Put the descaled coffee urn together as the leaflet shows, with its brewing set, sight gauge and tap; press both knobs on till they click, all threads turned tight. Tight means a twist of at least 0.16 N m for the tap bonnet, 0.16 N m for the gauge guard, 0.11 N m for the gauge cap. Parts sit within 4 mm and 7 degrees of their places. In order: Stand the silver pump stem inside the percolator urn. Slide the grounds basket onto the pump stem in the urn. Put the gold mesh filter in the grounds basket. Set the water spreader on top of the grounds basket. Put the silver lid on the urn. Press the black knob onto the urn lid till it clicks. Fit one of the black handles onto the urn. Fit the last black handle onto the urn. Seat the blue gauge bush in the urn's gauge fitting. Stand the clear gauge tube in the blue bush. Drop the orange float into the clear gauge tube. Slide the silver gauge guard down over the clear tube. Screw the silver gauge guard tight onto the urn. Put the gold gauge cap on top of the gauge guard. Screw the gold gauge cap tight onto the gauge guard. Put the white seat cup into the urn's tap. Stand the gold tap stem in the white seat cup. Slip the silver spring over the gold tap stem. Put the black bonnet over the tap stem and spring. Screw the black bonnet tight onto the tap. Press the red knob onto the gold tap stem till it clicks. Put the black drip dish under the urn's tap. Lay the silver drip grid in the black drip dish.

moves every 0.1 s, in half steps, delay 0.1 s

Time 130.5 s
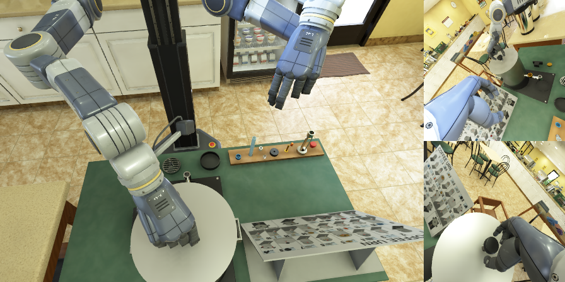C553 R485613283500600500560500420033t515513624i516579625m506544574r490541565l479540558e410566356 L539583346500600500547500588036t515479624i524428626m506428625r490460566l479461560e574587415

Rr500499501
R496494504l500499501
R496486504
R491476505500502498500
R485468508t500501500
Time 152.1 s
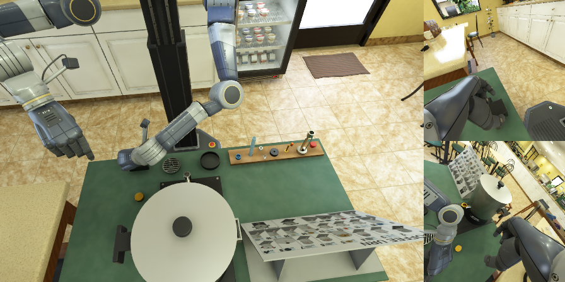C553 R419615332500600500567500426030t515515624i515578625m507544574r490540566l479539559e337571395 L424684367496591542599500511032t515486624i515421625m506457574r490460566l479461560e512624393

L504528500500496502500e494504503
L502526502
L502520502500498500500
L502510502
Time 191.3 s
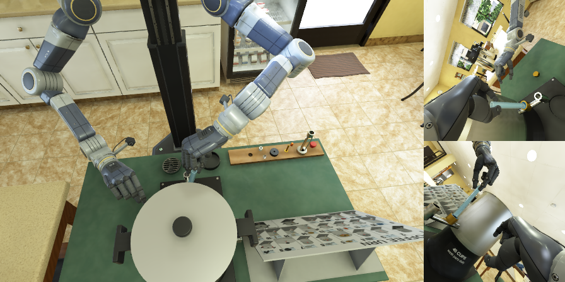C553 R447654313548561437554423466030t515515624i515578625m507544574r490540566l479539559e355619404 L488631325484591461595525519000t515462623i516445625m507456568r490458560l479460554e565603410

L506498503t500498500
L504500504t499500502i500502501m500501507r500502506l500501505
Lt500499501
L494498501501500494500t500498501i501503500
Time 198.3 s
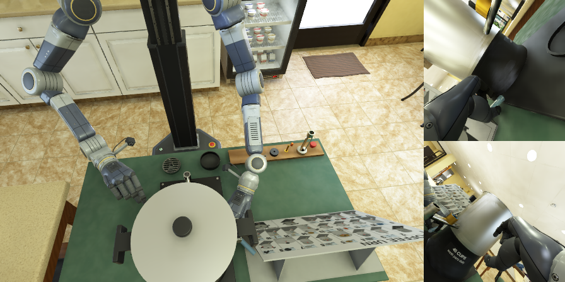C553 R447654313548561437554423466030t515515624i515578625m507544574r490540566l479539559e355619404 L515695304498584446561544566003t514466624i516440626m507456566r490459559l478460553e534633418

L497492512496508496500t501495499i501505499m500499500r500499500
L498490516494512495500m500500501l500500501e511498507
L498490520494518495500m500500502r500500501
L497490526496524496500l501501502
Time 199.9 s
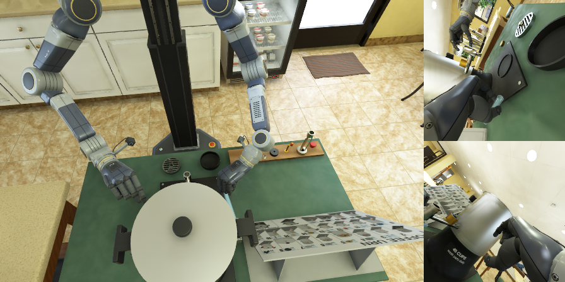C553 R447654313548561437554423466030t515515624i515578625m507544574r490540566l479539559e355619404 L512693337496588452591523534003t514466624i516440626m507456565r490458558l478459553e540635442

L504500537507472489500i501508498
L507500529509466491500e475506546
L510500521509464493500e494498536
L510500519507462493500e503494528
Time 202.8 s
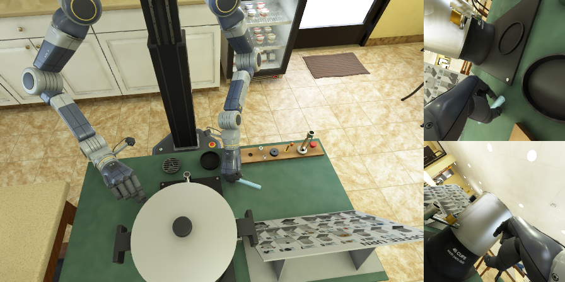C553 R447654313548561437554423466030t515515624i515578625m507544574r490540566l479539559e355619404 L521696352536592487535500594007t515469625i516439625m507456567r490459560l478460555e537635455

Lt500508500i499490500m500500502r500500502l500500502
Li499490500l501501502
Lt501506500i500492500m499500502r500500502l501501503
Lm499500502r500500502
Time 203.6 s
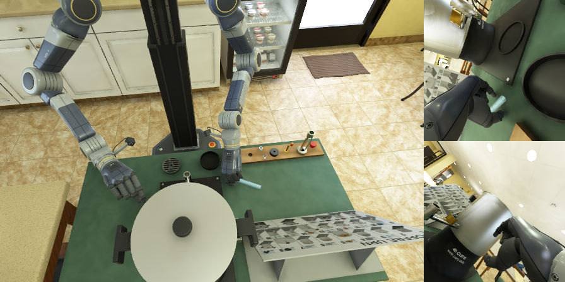C553 R447654313548561437554423466030t515515624i515578625m507544574r490540566l479539559e355619404 L521696352536593487535500594019t515476624i515428625m506457573r490460565l479461559e538635455

L512496497503500508500t500494499m500500497r500500497l501500497e532486485
L519494494504500515500t500501500i500499500m500500501r500500501l500500501
L525494493506500519500t500498500i500503500m500500501r500500501l501500500
L529496491509500525500t500502501i500499501m500500503r500500502l500500502
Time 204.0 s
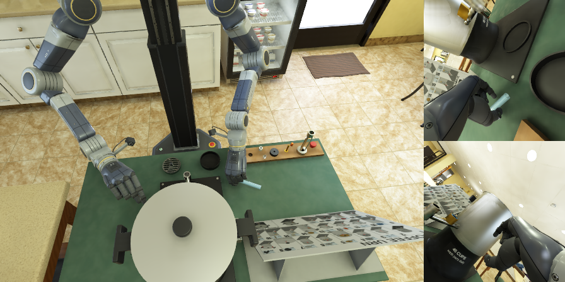C553 R447654313548561437554423466030t515515624i515578625m507544574r490540566l479539559e355619404 L525695350526596491535500594013t515472624i515431625m506457572r490460565l479461559e547631451

L531498489511500529500t500497500i500504500m500499500r500499500l500500499
L534498487511500533500t500504500i500499500m500500502r500500501l500500501
L536498488512500536500e559450460
L537498488512500537500e532470467
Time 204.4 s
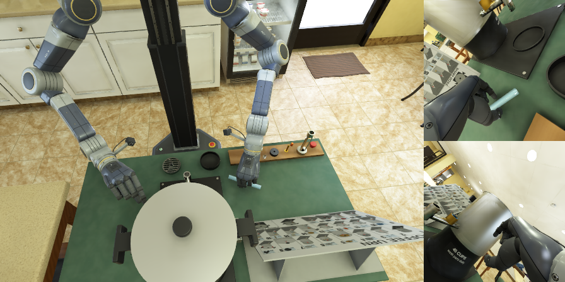C553 R447654313548561437554423466030t515515624i515578625m507544574r490540566l479539559e355619404 L531696348506600498535499594013t515473624i515432625m506457574r490460565l479461559e558623445

L534498487512498537500e513486469
L534498487512498536500e499498468
L533498489512500536500e492506461
L529500489512500535500
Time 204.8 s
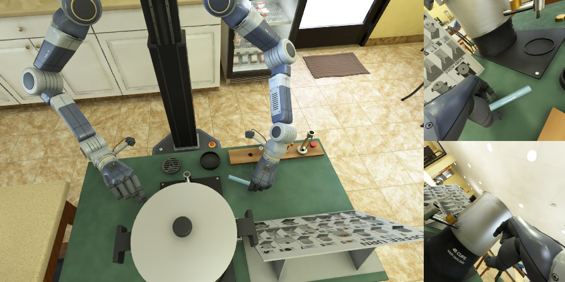C553 R447653313548561437554423466030t515515624i515578625m507544574r490540566l479539559e355619404 L539696345476597510534499594016t515475624i515431625m506457575r490460566l479461560e562619436

L525500491511500531500
L521500492507500525500
L517500494506500519500
L510498497505500513500
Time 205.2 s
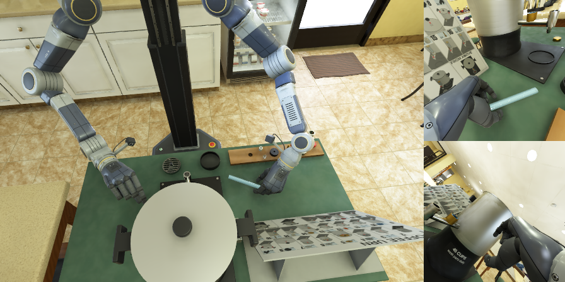C553 R447654313548561437554423466030t515515624i515578625m507544574r490540566l479539559e355619404 L543696343457589516535500594017t515475624i515431625m506457575r490460566l479461560e560619427

L506498499501500506500
hold
L500498502500500500500
hold
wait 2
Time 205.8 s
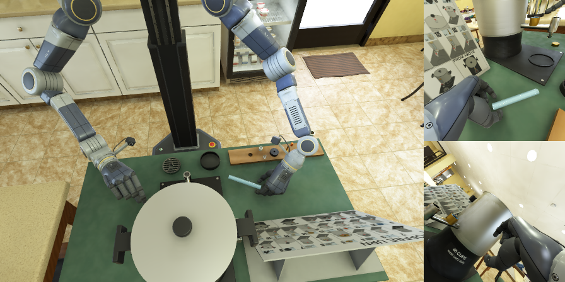C553 R447654313548561437554423466030t515515624i515578625m507544574r490540566l479539559e355619404 L544695343455588517535500594017t515475624i515431625m506457575r490460566l479461560e559619425

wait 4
L498504504500502500500
L498508504500504500500
L496506504
L496504504
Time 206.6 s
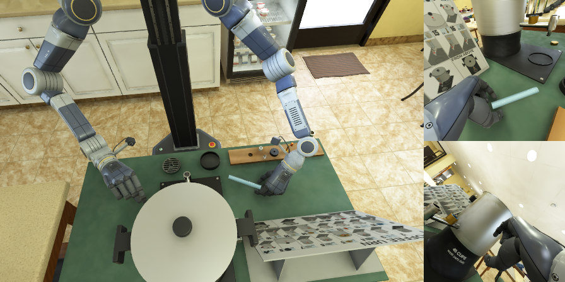C553 R447654313548561437554423466030t515515624i515578625m507544574r490540566l479539559e355619404 L544697343455587517536500593017t515475624i515431625m506457575r490460566l479461560e559619424

L498504504t500497500i500502500
Lt500496500i500503500
Li500503500
Lt499496500i499503500
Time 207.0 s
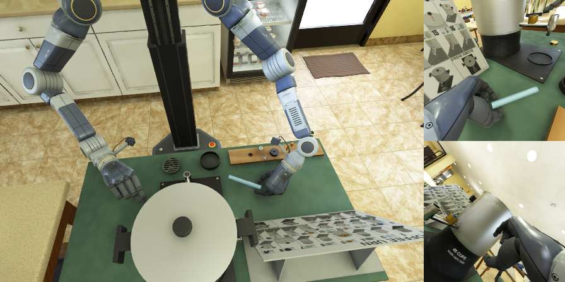C553 R447654313548561437554423466030t515515624i515578625m507544574r490540566l479539559e355619404 L544697343455588518536500593013t516474624i515433625m506457575r490460566l479461560e559619423

Li500503500
Lt499496500i500504500
Lt498496500i500504500
Lt498495500i500504500
Li500504500
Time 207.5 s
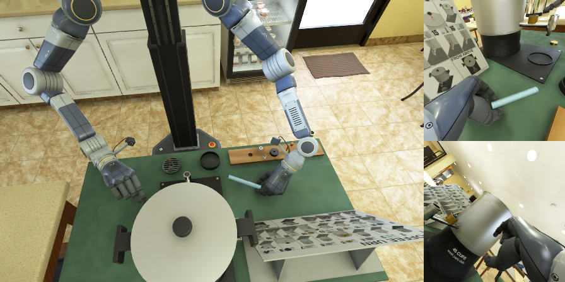C553 R447654313548561437554423466030t515515624i515578625m507544574r490540566l479539559e355619404 L544697343455588518536500593010t516472625i515437625m506457575r490460566l479461560e559619423

Lt499494499i501504500
Lt499493499i501504500
L496504502500500500500i500504500
Lt498496499i500502499m500500499
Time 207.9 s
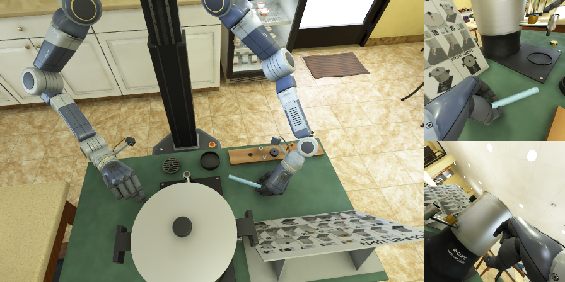C553 R447654313548561437554423466030t515515624i515578625m507544574r490540566l479539559e355619404 L544697343455587518536500593005t517469625i516441626m506457575r490460566l479461560e559619423

Lt499492498i501506498m500500497r500500498l500500498
Lr500500497l501500497
Lt499491498i501507498m500500497
Lm500500497r500500497l501499497
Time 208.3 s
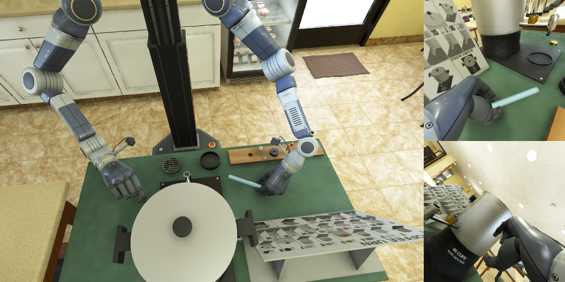C553 R447654313548561437554423466030t515515624i515578625m507544574r490540566l479539559e355619404 L543697343455587518536500593004t517469625i516442625m507457572r490460563l479461557e559619423

Lm500500497r500500497
Lm500500497l500500498
Lm500500497r500500497l500500498
L498502502
L498500502m500500497r499499498
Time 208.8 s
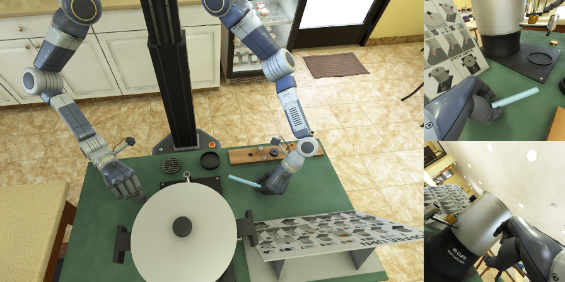C553 R447654313548561437554423466030t515515624i515578625m507544574r490540566l479539559e355619404 L543697343455587518536500593004t517469625i516442625m507456567r491460559l479460553e559619423

L496494500498502496500l500499499
L494488499497504494500
L494480497493506489500t500493498i501506498m500499499r500498499l500499499
L493472493492508483500t500495499i500504499m500500501r500499500l500500501
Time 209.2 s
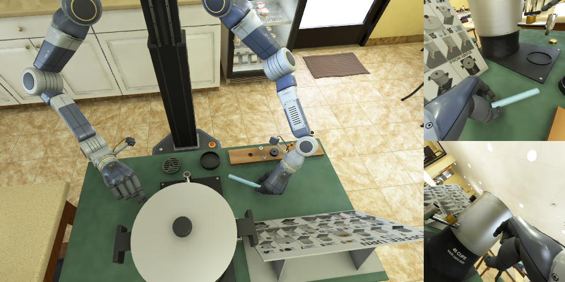C553 R447654313548561437554423466030t515515624i515578625m507544574r490540566l479539559e355619404 L543695342460590517539500592004t516468625i516442625m507456565r490459558l478459553e560618425

L489468491490512479500m500500502r500499501e521480512
L487466491489514475500r500500502
L483462490485514472500m500500502l501500501
L481460492483514472500
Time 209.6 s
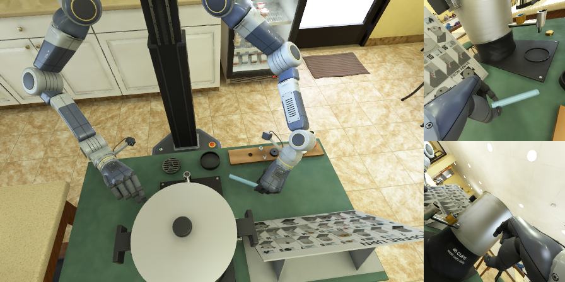C553 R447654313548561437554423466030t515515624i515578625m507544574r490540566l479539559e355619404 L541688340479597512548500588004t516468625i516441626m507456567r490458559l478459554e565614429

L479462494483516472500
L478464496483516472500
L478464498481514472500e519474508
L474466499481514474500e517474508
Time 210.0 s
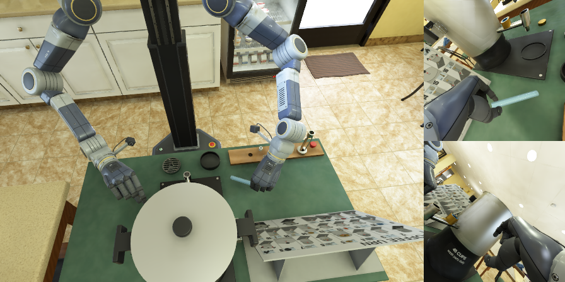C553 R447654313548561437554423466030t515515624i515578625m507544574r490540566l479539559e355619404 L538681338499600501556500583004t516468625i516441626m507456568r490458560l479459554e568611431

L474468503479516474500e513482507
L475470505478516476500
L475472507478516476500t502496498r500500501
L475474511478516476500
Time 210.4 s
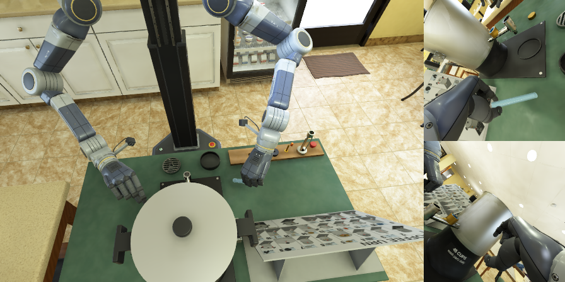C553 R447654313548561437554423466030t515515624i515578625m507544574r490540566l479539559e355619404 L533673338519596482567500574004t516468625i516441626m507456568r490458560l479459554e571606435

L472476513476514475500
L474478513476514477500
L476480516476516477500
L478482520474516477500
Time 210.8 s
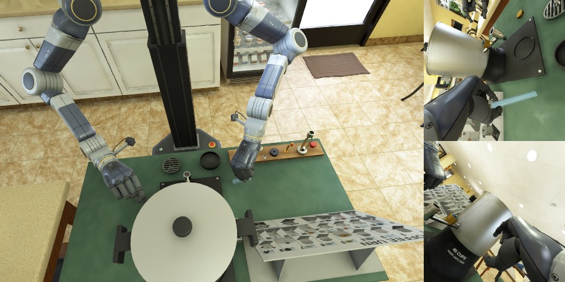C553 R447654313548561437554423466030t515515624i515578625m507544574r490540566l479539559e355619404 L528668340533587462575500566004t517468624i516441626m507456568r490458561l479459554e568611442

L478484522474516479500t499495499
L478486522474516479500
L479488524472514481500
L481490526472514481500
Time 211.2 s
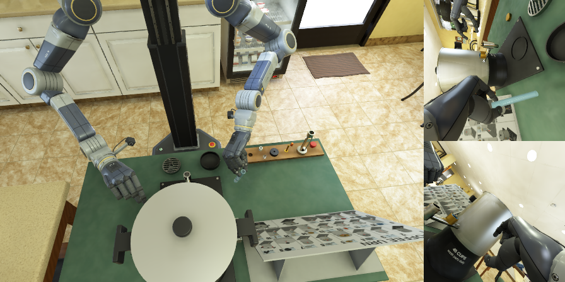C553 R447654313548561437554423466030t515515624i515578625m507544574r490540566l479539559e355619404 L523665343539573444582501557004t516468624i516441626m507456568r490458561l479459554e564616451

L483492524474514483500
L486494523475514485500
L488496519481512488500e484500537
L492498517485508490500e500490518
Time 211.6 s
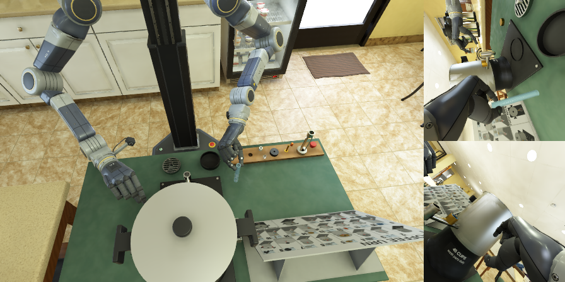C553 R447654313548561437554423466030t515515624i515578625m507544574r490540566l479539559e355619404 L520662348540554426588500548004t516468624i516441626m507456568r490458561l479459554e556620465

L497500512488506495500e509486507
L497500508492504497500e510490501
L497500506
hold
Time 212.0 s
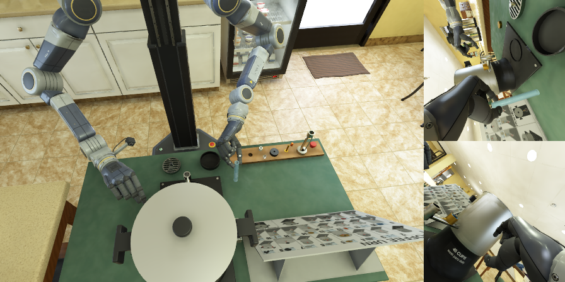C553 R447654313548561437554423466030t515515624i515578625m507544574r490540566l479539559e355619404 L519662349539549422589501545004t516468624i516441626m507456568r490458561l479459554e557618467

hold
L496494500500502500500
L494488497
L488480495500504500500
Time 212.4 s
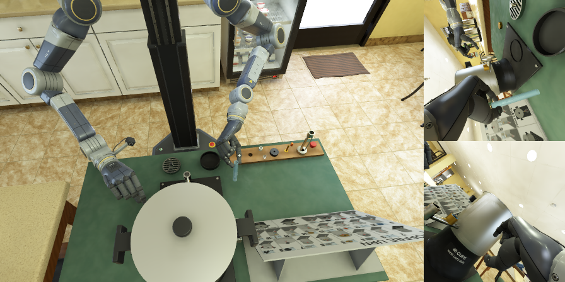C553 R447654313548561437554423466030t515515624i515578625m507544574r490540566l479539559e355619404 L518661349538549421590501544004t516468624i516441626m507456568r490458561l479459554e558617467

L481472490500506500500
L469460485500510500500
L462446480500512500500
L454436475498514500500
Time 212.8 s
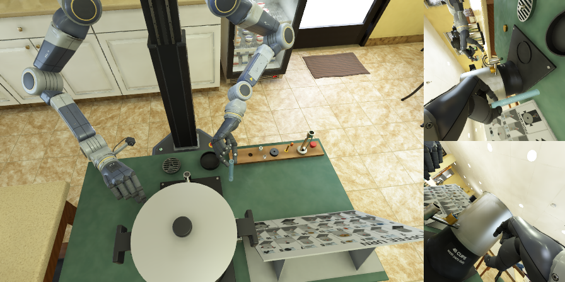C553 R447654313548561437554423466030t515515624i515578625m507544574r490540566l479539559e355619404 L513654346534549420592501539004t516468624i516441626m507456568r490458561l479459554e564614460

L449432470498516500500
L441432468500518498500
L433432465500520498500
L430438460498520500500
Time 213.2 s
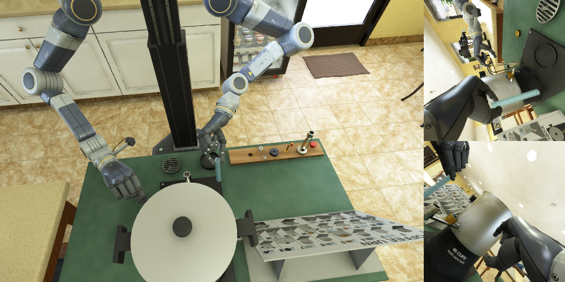C553 R447654313548561437554423466030t515515624i515578625m507544574r490540566l479539559e355619404 L499638337522549416597500525004t516468624i516441626m507456568r490458561l479459554e574601433

L430448460498518502500
L435460465498516500500
L441470468498514500500
L452482475500512500500
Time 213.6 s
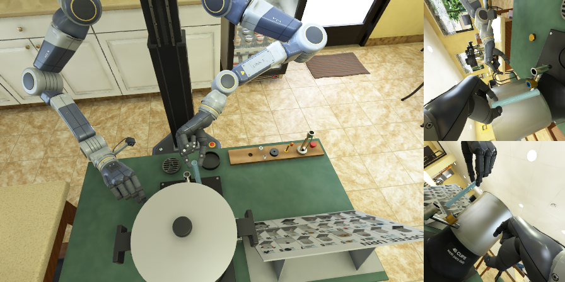C553 R447654313548561437554423466030t515515624i515578625m507544574r490540566l479539559e355619404 L486629329512548413599500514004t516468624i516441626m507456568r490458561l479459554e573594417

L466494482500508500500
L479500490498506500500
L488504495
L496506498
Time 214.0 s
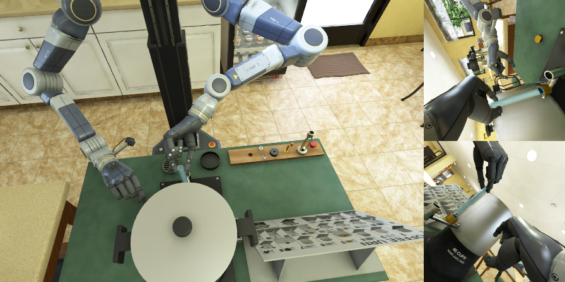C553 R447654313548561437554423466030t515515624i515578625m507544574r490540566l479539559e355619404 L479628325508548413600500509004t516468624i516441626m507456568r490458561l479459554e569590407

L498504502
L500502502
hold
hold
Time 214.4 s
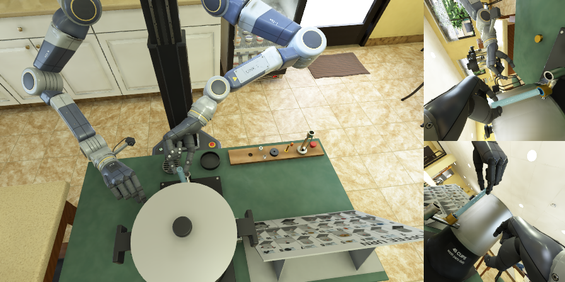C553 R447654313548561437554423466030t515515624i515578625m507544574r490540566l479539559e355619404 L478630325507548413600500508004t516468624i516441626m507456568r490458561l479459554e569592406

hold
hold
hold
hold
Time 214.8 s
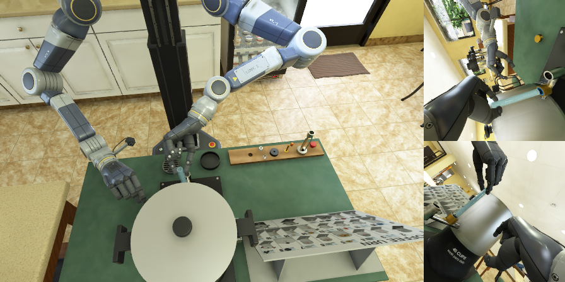C553 R447654313548561437554423466030t515515624i515578625m507544574r490540566l479539559e355619404 L479630325507548413600500508004t516468624i516441626m507456568r490458561l479459554e569592406

hold
hold
L504500502502500504500
L508500503501500506500
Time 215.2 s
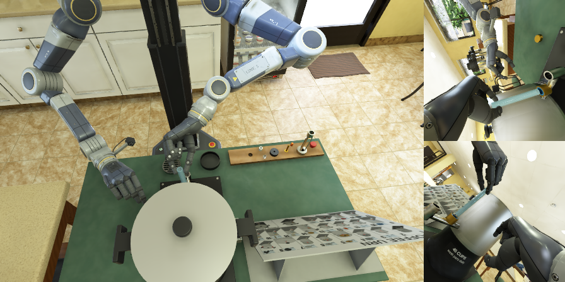C553 R447654313548561437554423466030t515515624i515578625m507544574r490540566l479539559e355619404 L479630325507549413600501508004t516468624i516441626m507456568r490458561l479459554e569592407

L510500503501500508500
L508500503501500508500
L508500503501500508500
L508500503501502508500
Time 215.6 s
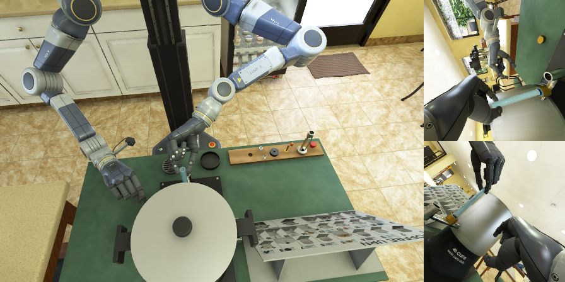C553 R447654313548561437554423466030t515515624i515578625m507544574r490540566l479539559e355619404 L480630325504550413599507508004t516468624i516441626m507456568r490458561l479459554e570593410

L510500501501500510500
L510500501501500510500
L510500503499500508500
L508502503499500508500
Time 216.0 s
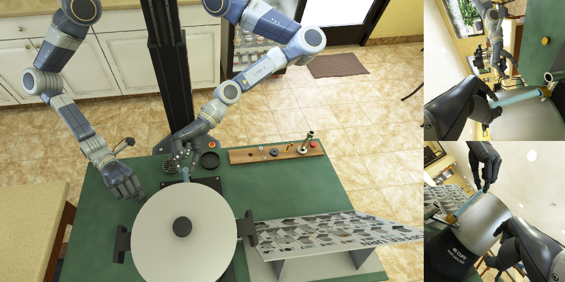C553 R447654313548561437554423466030t515515624i515578625m507544574r490540566l479539559e355619404 L482630325500550414599513508004t516468624i516441626m507456568r490458561l479459554e571594413

L508502503499500510500
L510500501499500510500
L510500501499500508500
L508500503499500508500
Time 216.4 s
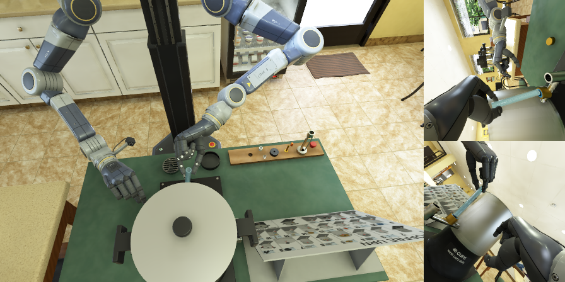C553 R447654313548561437554423466030t515515624i515578625m507544574r490540566l479539559e355619404 L484631325497550413597521508004t516468624i516441626m507456568r490458561l479459554e572597418

L508500503499500510500
L510500501497500510500
L508500503497500508500
L506502503499500508500
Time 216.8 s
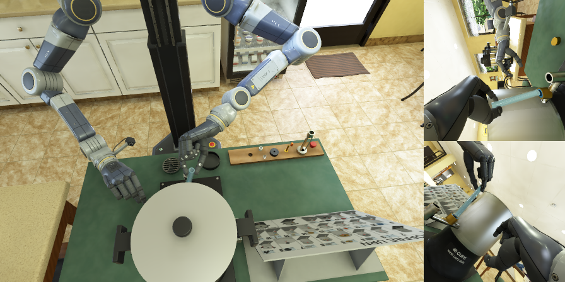C553 R447654313548561437554423466030t515515624i515578625m507544574r490540566l479539559e355619404 L486631325493548413596528508004t516468624i516441626m507456568r490458561l479459554e572600422

L504504502
L502504502
L500504502
hold
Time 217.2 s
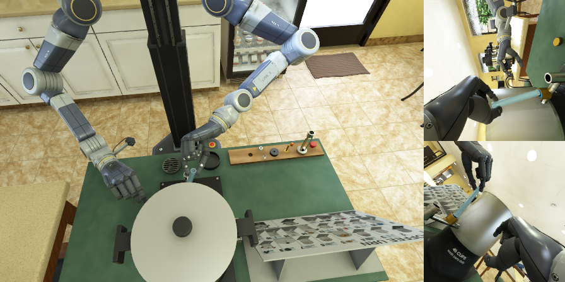C553 R447654313548561437554423466030t515515624i515578625m507544574r490540566l479539559e355619404 L487632325492548413595530508004t516468624i516441626m507456568r490458561l479459554e572601423

L502502502
L506500503
L506500503
L506500503
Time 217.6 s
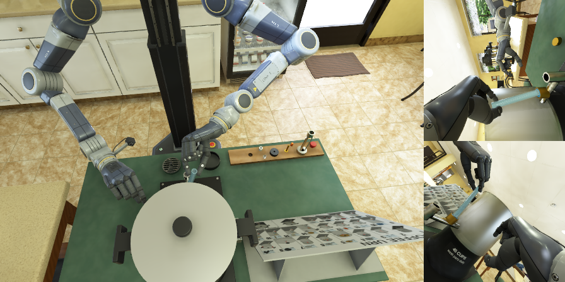C553 R447654313548561437554423466030t515515624i515578625m507544574r490540566l479539559e355619404 L487632325492548413595530508004t516468624i516441626m507456568r490458561l479459554e572601424

L506500503
hold
L492498501501500492500
L484496500499500486500
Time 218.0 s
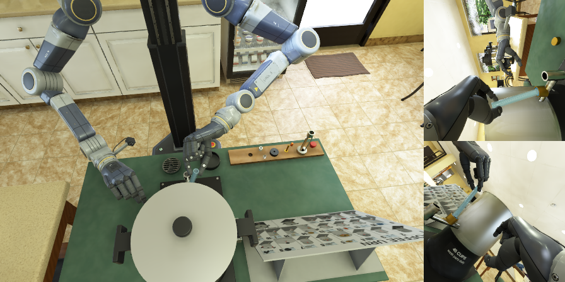C553 R447654313548561437554423466030t515515624i515578625m507544574r490540566l479539559e355619404 L488633325493548413595529508004t516468624i516441626m507456568r490458561l479459554e572601424

L478496500500500482500
L476498501502500480500
L476498501502500480500
L478498502500500482500
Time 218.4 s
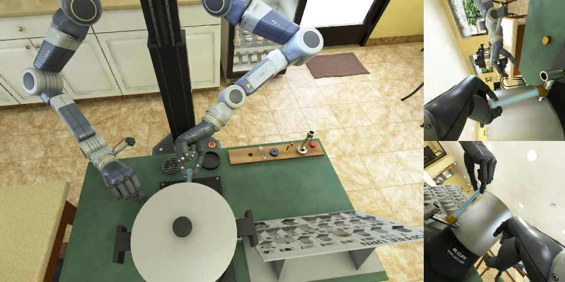C553 R447654313548561437554423466030t515515624i515578625m507544574r490540566l479539559e355619404 L483632325500550413599513508004t516468624i516441626m507456568r490458561l479459554e571596415

L480500502500500484500
L484500500501500488500
L492500501501500492500
hold
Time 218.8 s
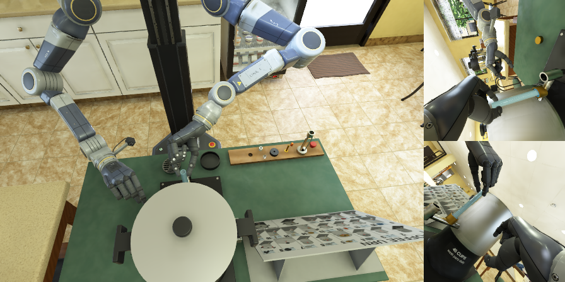C553 R447654313548561437554423466030t515515624i515578625m507544574r490540566l479539559e355619404 L480633324505550414600504508004t516468624i516441626m507456568r490458561l479459554e569593409

hold
hold
hold
L500504502
L502508502
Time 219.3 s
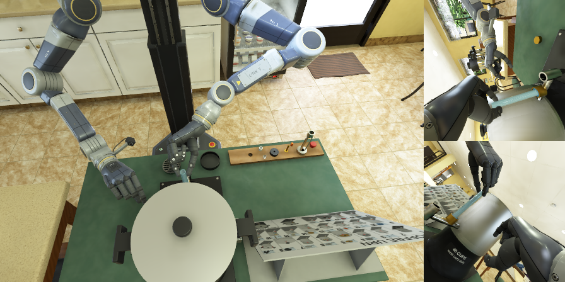C553 R447654313548561437554423466030t515515624i515578625m507544574r490540566l479539559e355619404 L480633325505550413600504508004t516468624i516441626m507456568r490458561l479459554e569593409

L502506502
hold
L500500502
hold
Lt500497500
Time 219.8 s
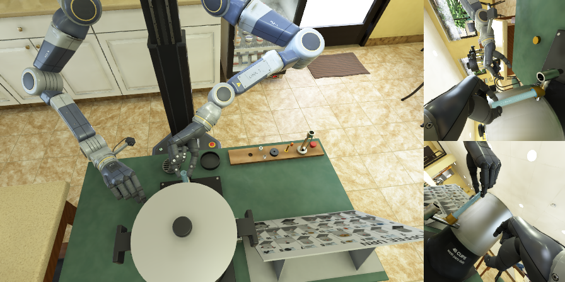C553 R447654313548561437554423466030t515515624i515578625m507544574r490540566l479539559e355619404 L480634325505550413600504508004t516468624i516441626m507456568r490458561l479459554e569594409

Lt500499500i500501500
Lt500501500i500499500
Lt500502500i500498500
Lt500503500i499497500
Lt500504500i499495500
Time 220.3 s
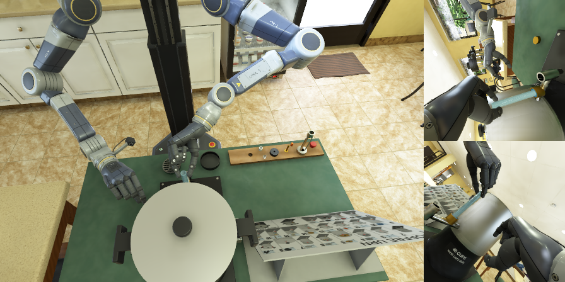C553 R447654313548561437554423466030t515515624i515578625m507544574r490540566l479539559e355619404 L480634325505550413600504508007t516470625i516440626m507456568r490458561l479459554e569594409

Lt500505500i500492500m500500502r500500502l500500502
Lt500503500l500501504
Lm499499503r500500502
Lt499500500m499500502r500500502l500501503
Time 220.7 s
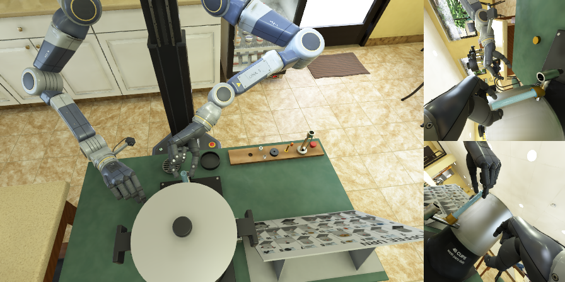C553 R447654313548561437554423466030t515515624i515578625m507544574r490540566l479539559e355619404 L480634325505550413600504508015t516474625i515433626m507456569r490458562l479460556e569594409

Lm500500502r500500502
Lm500500502
Lm500500502r500501501
Lm500500502r500501501
hold
L500498502r500501501
L500494502
L500486502
